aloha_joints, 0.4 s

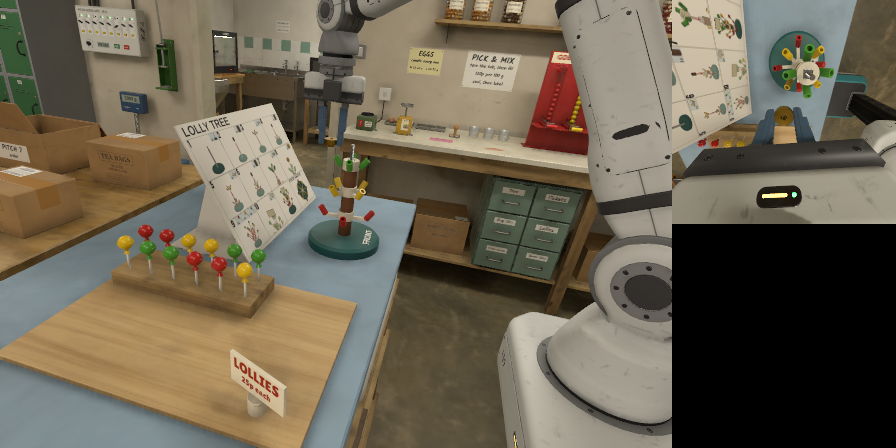R joints 30 23 87 0 70 -128, 541 -273 255, 0 0 -100, -99 -15 0, 26. Torso joints 527. Base. Camera 322 466 421, 23 -88 -42, -95 -29 8
[0.517, 0.404, 1.515, 0.002, 1.219, -2.241, 0.24, 0.527, 0.000, 0.000, 0.000]

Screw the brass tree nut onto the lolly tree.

[0.595, 0.392, 1.494, -0.002, 1.254, -2.317, 0.00, 0.527, 0.000, 0.000, 0.000]
